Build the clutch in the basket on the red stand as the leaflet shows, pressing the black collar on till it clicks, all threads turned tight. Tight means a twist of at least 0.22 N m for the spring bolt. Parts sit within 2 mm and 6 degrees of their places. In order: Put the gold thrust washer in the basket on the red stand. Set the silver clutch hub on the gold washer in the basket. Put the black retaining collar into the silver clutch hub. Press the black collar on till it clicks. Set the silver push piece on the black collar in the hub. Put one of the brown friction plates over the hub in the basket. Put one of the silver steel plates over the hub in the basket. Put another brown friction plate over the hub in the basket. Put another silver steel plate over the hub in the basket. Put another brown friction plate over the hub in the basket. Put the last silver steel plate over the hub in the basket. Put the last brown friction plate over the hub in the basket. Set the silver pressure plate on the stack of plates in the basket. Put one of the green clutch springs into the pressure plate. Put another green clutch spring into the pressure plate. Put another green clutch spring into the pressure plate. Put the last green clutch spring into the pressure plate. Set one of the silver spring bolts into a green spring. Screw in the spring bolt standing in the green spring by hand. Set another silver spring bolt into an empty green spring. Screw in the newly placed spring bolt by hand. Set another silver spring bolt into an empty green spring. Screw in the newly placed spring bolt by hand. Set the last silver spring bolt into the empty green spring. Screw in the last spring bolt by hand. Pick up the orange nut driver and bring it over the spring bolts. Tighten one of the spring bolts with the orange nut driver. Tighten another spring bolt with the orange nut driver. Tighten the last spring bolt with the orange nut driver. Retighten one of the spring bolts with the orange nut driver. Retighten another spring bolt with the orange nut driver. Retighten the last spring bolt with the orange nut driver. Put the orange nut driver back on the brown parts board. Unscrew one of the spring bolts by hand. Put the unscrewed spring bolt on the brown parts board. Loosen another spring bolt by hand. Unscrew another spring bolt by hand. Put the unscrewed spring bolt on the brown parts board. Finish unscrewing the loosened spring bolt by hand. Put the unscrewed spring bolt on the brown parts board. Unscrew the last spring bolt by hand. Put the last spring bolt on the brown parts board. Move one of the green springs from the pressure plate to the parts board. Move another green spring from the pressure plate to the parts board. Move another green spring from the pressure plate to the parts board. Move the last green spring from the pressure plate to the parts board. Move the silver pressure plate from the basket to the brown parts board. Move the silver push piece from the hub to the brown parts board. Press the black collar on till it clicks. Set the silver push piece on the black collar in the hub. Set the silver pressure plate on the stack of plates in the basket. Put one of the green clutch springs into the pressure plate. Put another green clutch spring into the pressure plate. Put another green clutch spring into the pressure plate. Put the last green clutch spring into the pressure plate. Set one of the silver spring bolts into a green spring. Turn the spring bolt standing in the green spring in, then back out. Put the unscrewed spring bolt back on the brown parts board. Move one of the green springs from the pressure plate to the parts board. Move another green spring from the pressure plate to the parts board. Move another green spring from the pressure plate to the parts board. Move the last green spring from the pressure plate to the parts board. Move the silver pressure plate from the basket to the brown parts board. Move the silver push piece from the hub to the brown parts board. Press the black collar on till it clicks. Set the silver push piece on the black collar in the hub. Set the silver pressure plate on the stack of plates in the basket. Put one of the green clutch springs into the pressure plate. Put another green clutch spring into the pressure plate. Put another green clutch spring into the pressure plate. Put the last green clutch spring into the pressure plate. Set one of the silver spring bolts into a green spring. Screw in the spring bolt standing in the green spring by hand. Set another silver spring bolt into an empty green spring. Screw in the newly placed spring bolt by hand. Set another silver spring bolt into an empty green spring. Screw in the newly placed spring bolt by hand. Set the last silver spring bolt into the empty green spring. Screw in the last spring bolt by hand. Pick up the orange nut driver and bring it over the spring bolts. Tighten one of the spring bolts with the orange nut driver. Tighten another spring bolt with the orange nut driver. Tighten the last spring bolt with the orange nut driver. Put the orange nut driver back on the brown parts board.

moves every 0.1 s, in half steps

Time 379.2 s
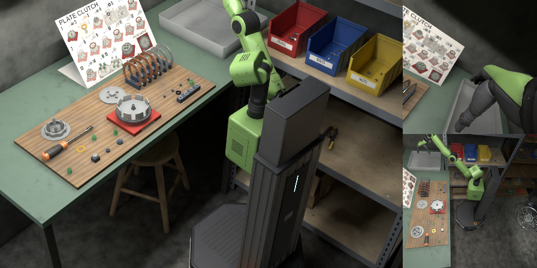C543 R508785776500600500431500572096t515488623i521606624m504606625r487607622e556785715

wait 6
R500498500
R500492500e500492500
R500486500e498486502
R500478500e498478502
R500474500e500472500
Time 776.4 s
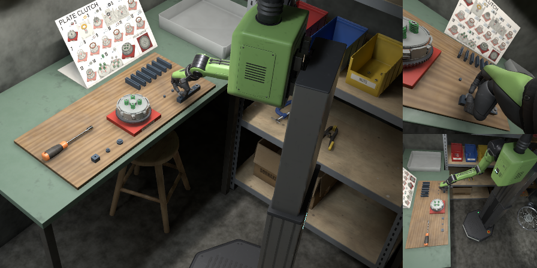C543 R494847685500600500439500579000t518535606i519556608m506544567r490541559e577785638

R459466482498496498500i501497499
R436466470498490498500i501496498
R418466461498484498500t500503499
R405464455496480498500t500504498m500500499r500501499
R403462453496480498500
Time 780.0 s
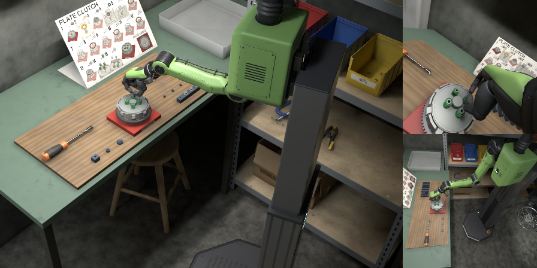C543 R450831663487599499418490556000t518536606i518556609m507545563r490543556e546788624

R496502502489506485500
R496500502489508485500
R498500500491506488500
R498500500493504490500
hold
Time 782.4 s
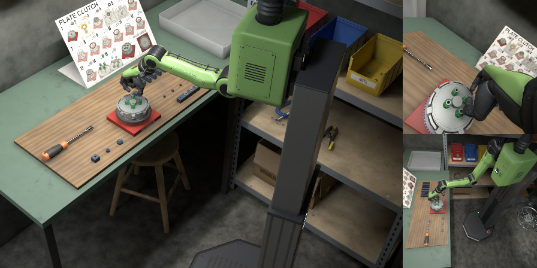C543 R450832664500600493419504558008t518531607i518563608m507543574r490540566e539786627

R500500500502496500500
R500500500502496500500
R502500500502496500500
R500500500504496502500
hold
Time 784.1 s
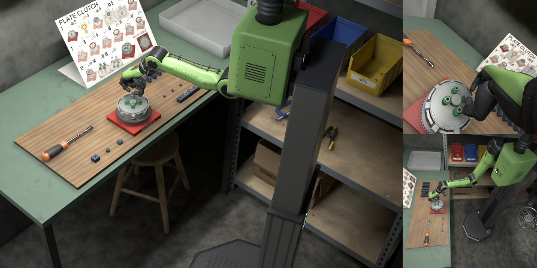C543 R450832664500600500414500551008t518531607i518563608m507543574r490540566e540786626

hold
Ri501494500
Rt500501500i501494500
Rt500497499i501494499
Rt500498499i500497499
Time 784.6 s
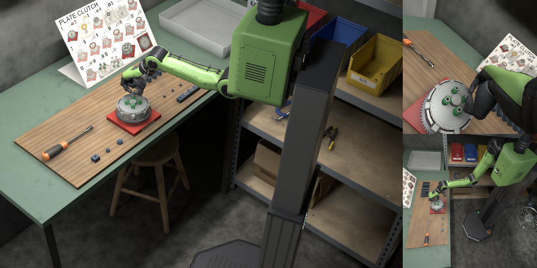C543 R450832664500600500414500551000t518534607i519555609m507543574r490540566e540786626

Rt500501499i500498498
Rt500504499i500497498m500500497r500500498
Rr500500497
Rt500505498i501495497m500500497
Rt500505498i501494497m500500497r500500497
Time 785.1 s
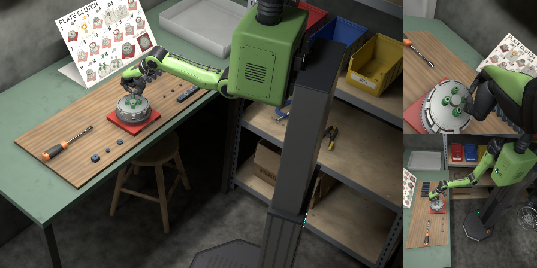C543 R450832664500600500414500551000t518534606i519555608m507544571r490540563e540786626

Rt500506497i501493496m500500497r500500497
Rt501507497m500500497
Rm500500497r500501497
hold
Rm500500497r500501497
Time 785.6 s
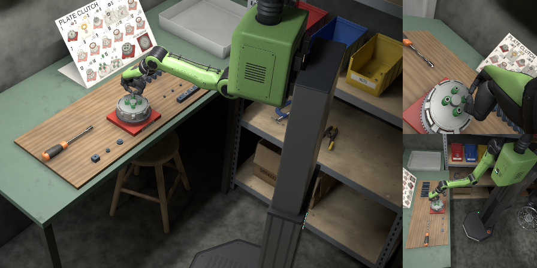C543 R450832664500600500414500551000t518534607i519554608m507544567r490541559e540786626

hold
hold
Rm500501498r500501499
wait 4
Rt501504498i501498498m500500501r500500501
Rt500498500i500504500m500500502r500499502
Rt499498500i501505500m500500503r500499503
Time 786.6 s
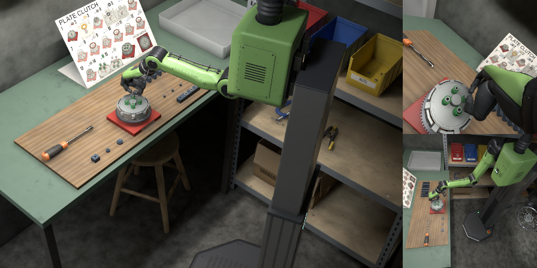C543 R450832664500600500414500551001t518534606i519556608m507545564r490542558e540786626

R500500500t496498500i503503500m500500503
Rt493500500i507500500r500500502
Rt492501500i508497500m500500502
Rt494502500i504496500r500500502
Rt499504499i500495499m500500502
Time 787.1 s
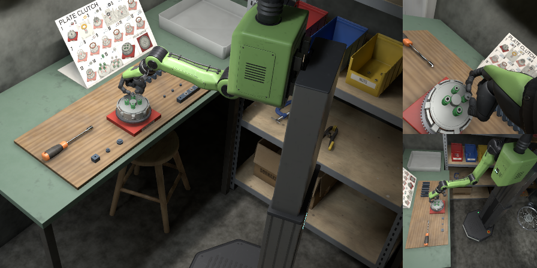C543 R450832664500600500414500551001t509534606i527555608m507545568r490542561e540786626

Rt504507499i496492498
Rt506509498i495491497
Rt506505499i496493497r500500501
hold
Rt507505497m500500501
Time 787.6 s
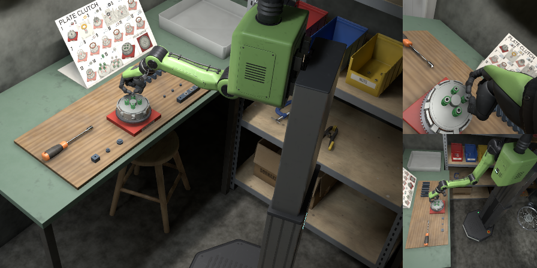C543 R450832664500600500414500551000t511537607i526552609m507545569r490542562e540786626

Ri496494495
Rt507506496i495494495
Rt507507496
Rt506507496
Rt505507496i499493496
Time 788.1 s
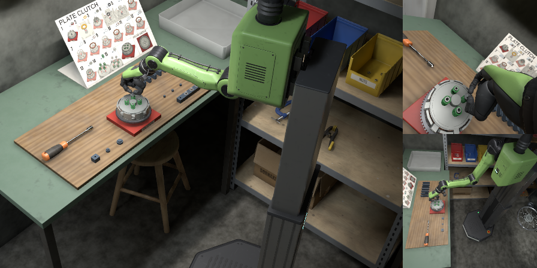C543 R450832664500600500414500551000t516535607i520554609m507545570r490542562e540786626

Rt505508496
Rt502499499i499501499
Rt502498499i499504499
Rt501497500i499505500
Rt498498500i502503500
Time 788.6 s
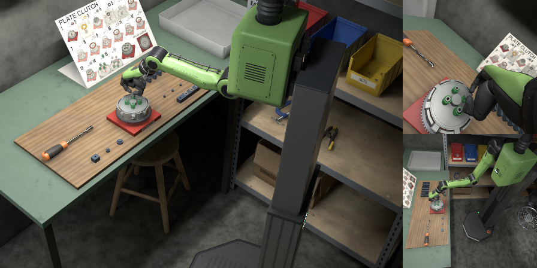C543 R450832664500600500414500551004t518532606i518558608m507545570r490542562e540786626

Rt494500500i506500500
Rt491501500i508498500
Rt492502500i507497500
Rt496503500i502496499
Rt502506499i498493498
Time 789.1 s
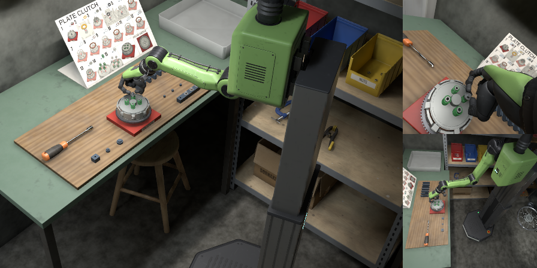C543 R450832664500600500414500551000t509535606i527555608m507545570r490542562e540786626

Rt506509498i495491497
Rt507506498i496492497
Ri496493497
hold
Rt506506497i495494496
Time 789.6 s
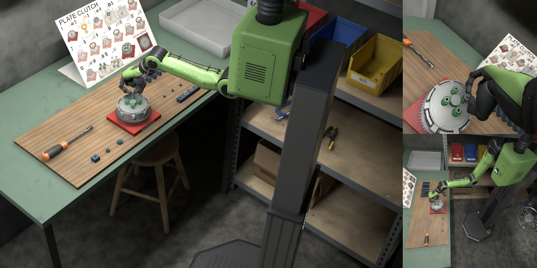C543 R450832664500600500414500551000t512536607i525552609m507545570r490542562e540786626

Rt507506497
Rt507507496
Rt506507496i498493495
hold
Rt505508496
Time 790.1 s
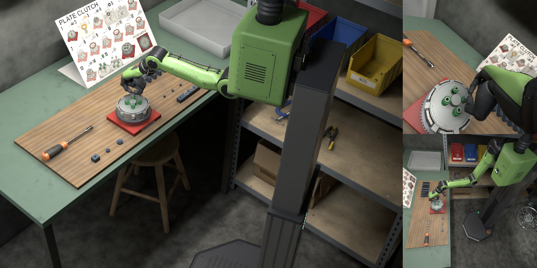C543 R450832664500600500414500551000t517535607i519554609m507545570r490542562e540786626

Rt502500499i499500499
Rt502499499i499503499
Rt501497499i499505499
Rt499498500i500504500
Rt495499500i504502500
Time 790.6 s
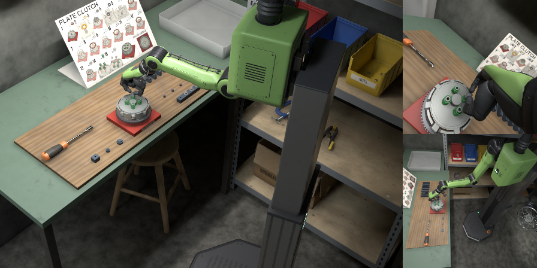C543 R450832664500600500414500551004t518532606i518559608m507545570r490542562e540786626

Rt492501500i508498500
Rt491502500i508497500
Ri504496500
Rt500504500i500494499
Rt505508498i496492497
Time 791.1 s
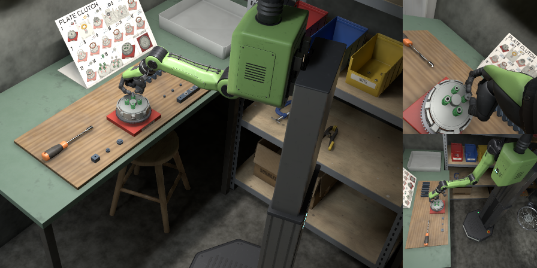C543 R450832664500600500414500551000t509536606i526553608m507545570r490542562e540786626

Rt507509497i495491496
Rt506506499
Rt506505498
Rt506505497
Rt507506496i495494495
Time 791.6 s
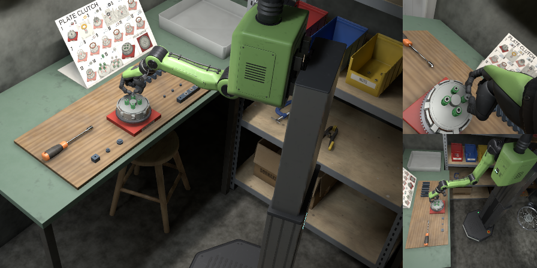C543 R450832664500600500414500551000t512536607i526552609m507545570r490542562e540786626

hold
Rt507507496
Rt506507496i498493495
Ri498493496
hold
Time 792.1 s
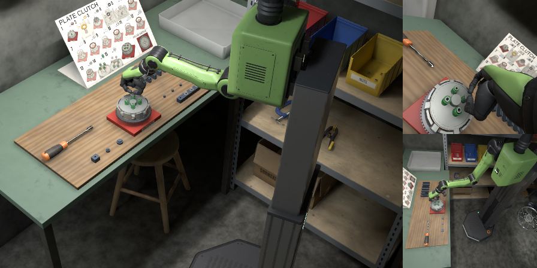C543 R450832664500600500414500551000t517535607i519554609m507545570r490542562e540786626

Rt502499499i498501499
Rt502498499i499504499
Rt501497499i500505499
Rt497498500i503503500
Rt493500500i506500500
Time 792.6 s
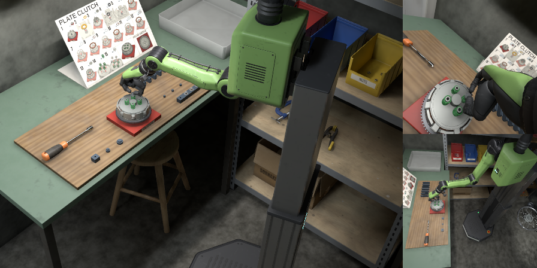C543 R450832664500600500414500551004t517532606i520559608m507545570r490542562e540786626

Rt490502501i508497500
Ri505496500
Rt497504500i501495499
Rt503507498i497493498
R500500500t506509498i495491497
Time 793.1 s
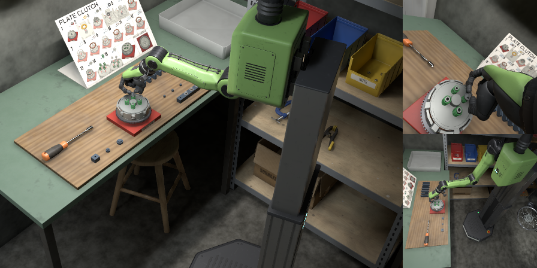C543 R450832664500600500414500551000t510537606i525553608m507545570r490542562e540786626

Rt507506498
hold
Ri497493495
Rt507505497
hold
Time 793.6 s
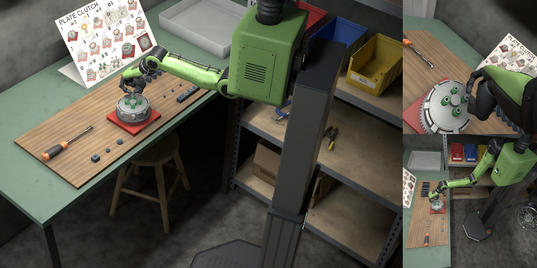C543 R450832665500600500414500551000t512536607i524553609m507545570r490542562e540786626

Rt508506496i496493495
hold
Rt507507496i497493495
Rt505508496
Rt503499499i500501499
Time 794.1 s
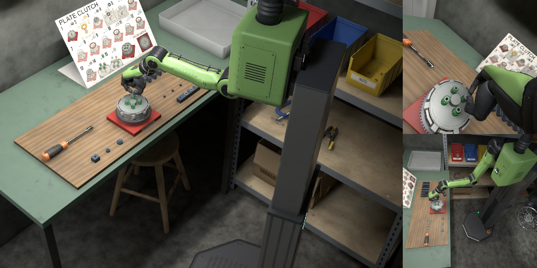C543 R450832664500600500414500551000t517535607i519554609m507545570r490542562e540786626

Ri500504499
Rt502497499i500505499
Rt498498500i501504500
Rt494499500i504501500
Rt491501500i507498500
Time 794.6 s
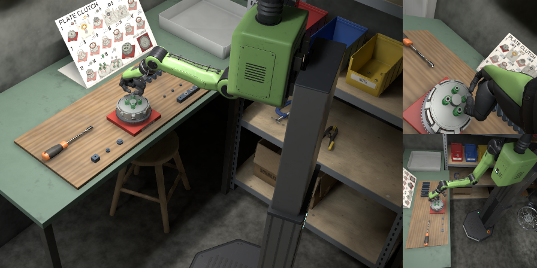C543 R450832664500600500414500551004t515533606i521559608m507545570r490542562e540786626

Rt491502500i507497500
Rt496503500i504496500
Rt501505500i499493499
Rt505508498i495491497
Rt506508498i495491497
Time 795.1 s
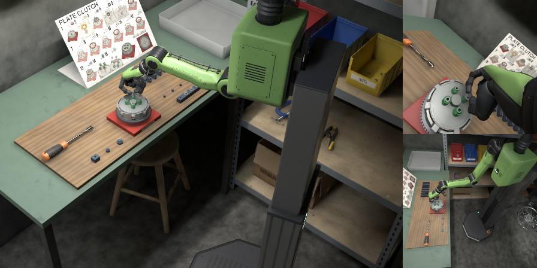C543 R450832664500600500414500551000t510537606i525553609m507545570r490542562e540786626

Rt506505498i496493496
Rt507506498
Rt507506497i496494495
hold
Rt507506496
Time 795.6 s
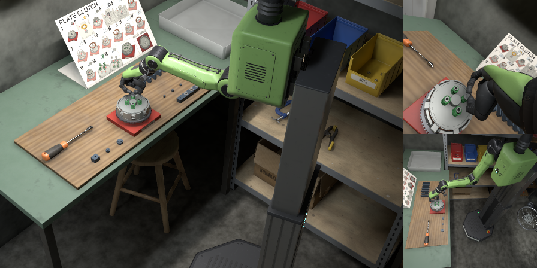C543 R450832664500600500414500551000t514536607i523554609m507545570r490542562e540786626

Ri497493495
hold
Rt505508496
hold
Rt502499499i498502499
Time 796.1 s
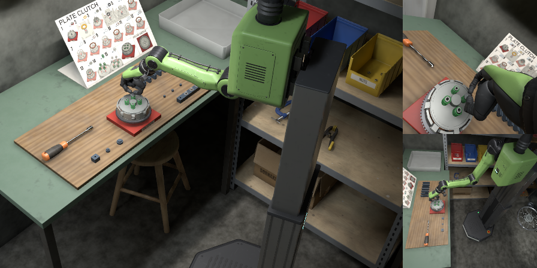C543 R450832664500600500414500551000t517535607i520554609m507545570r490542562e540786626

Rt502497499i498505499
Rt501497499i499505499
Rt496498500i503503500
Rt492500500i507499500
Rt490502500i508497500
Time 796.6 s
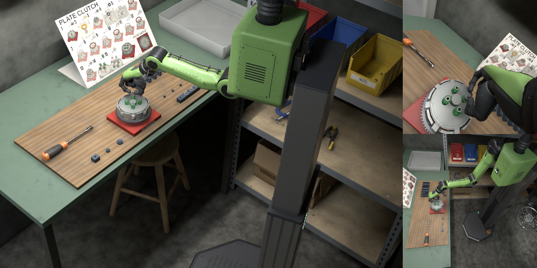C543 R450832664500600500414500551004t513533606i524558608m507545570r490542562e540786626

Rt493503500i505496500
Rt499504500i501494499
Rt504507499i496492498
Rt507509498i495491497
Rt506505499
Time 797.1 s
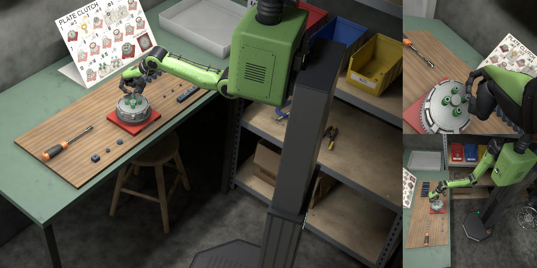C543 R450832664500600500414500551000t510537607i526552609m507545570r490542562e540786626

hold
Rt506505497i495494495
Rt507505497
Rt507506496
Rt507507496
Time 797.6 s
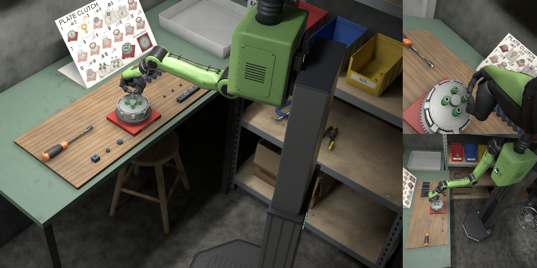C543 R450832664500600500414500551000t514535607i522554609m507545570r490542562e540786626

Rt506507496i498493495
Rt505508496
R500502498i499493496
Rt502499499i500501499
Rt502498499i499504499
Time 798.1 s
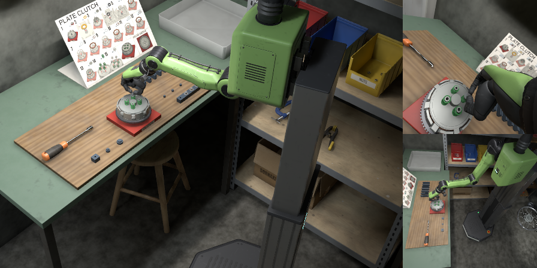C543 R450832664500600500414500551000t518535606i519555608m507545570r490542562e540786626

Rt502497499i500505499
Rt498498500i502503500
Rt494499500i506500500
Rt491501500i508497500
Rt491502500
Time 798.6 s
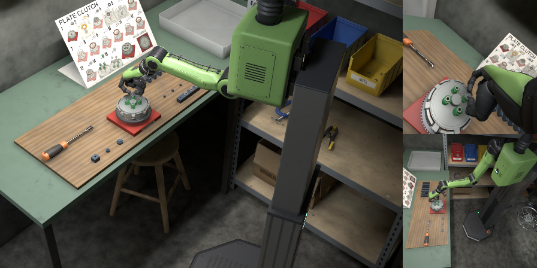C543 R450832664500600500414500551003t511533606i526557608m507545570r490542562e540786626

Rt496503500i502496500
Rt502506499i498493498
Rt506509498i495491497
Rt507506499
Ri496493497
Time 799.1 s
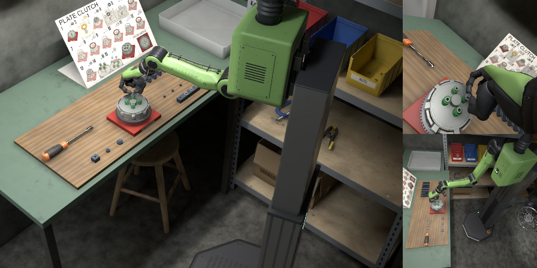C543 R450832664500600500414500551000t511537607i525553609m507545570r490542562e540786626

hold
Rt506506497
Rt506506496i495494495
Rt506506496
Rt506507496
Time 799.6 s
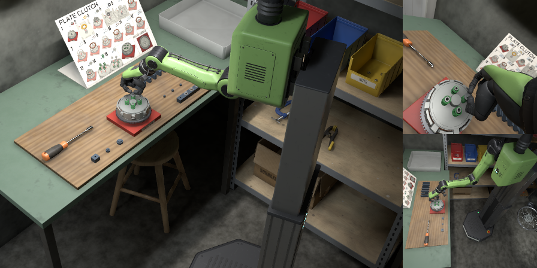C543 R450832664500600500414500551000t515535607i520554609m507545570r490542562e540786626

Rt505507496
Rt505508496i500493496
Rt503500499i500500499
Rt503499499i500503499
Rt502497499i499505499
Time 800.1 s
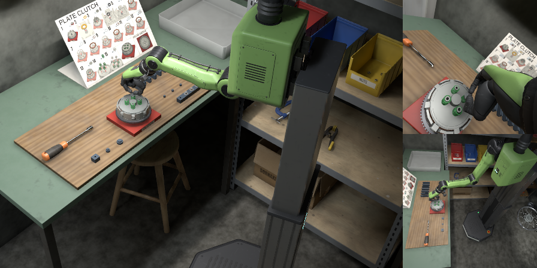C543 R450832664500600500414500551001t518534606i519556608m507545570r490542562e540786626

Rt499497500i500504500
Rt495499500i504502500
Rt492501500i508498500
Rt491502500i508497500
Rt494502500i504496500
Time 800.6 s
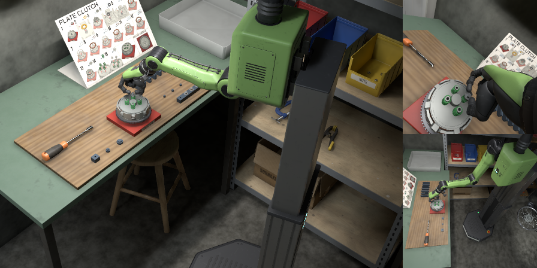C543 R450832664500600500414500551002t510534606i527557608m507545570r490542562e540786626

Rt500505500i500494499
Rt505508498i496492497
Rt507509498i495491497
Rt506505498
hold
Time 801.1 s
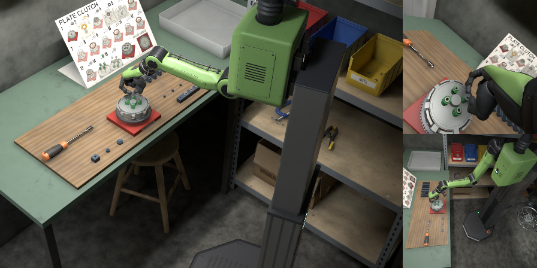C543 R450832664500600500414500551000t511537607i526552609m507545570r490542562e540786626

Rt506505497i495494495
Rt507506496
hold
Rt506507496i498493495
hold
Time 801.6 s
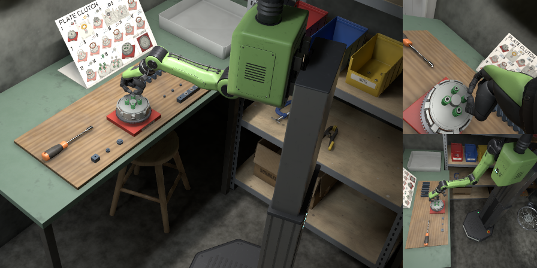C543 R450832664500600500414500551000t515535607i520554609m507545570r490542562e540786626

Rt505508496i499493496
Rt505508496
Rt502499499i499502499
Rt502498499i499505499
Rt501497499i500505499
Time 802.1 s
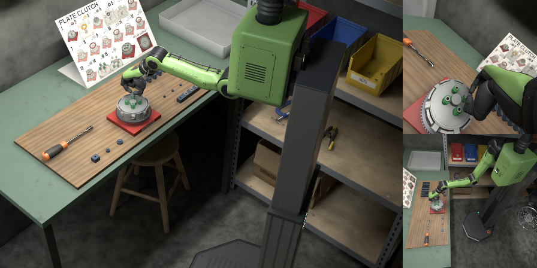C543 R450832664500600500414500551002t518534606i518557608m507545570r490542562e540786626

Rt497498500i502503500
Rt493500500i506499500
Rt491501500i509497500
Rt493502500i506496500
Rt498503500i502495499
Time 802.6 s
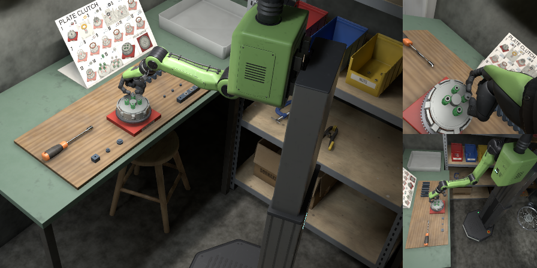C543 R450832664500600500414500551001t509534606i527556608m507545570r490542562e540786626

Rt503507499i497493498
Rt506509498i495491497
Rt506506499
hold
Rt506506497i495494496
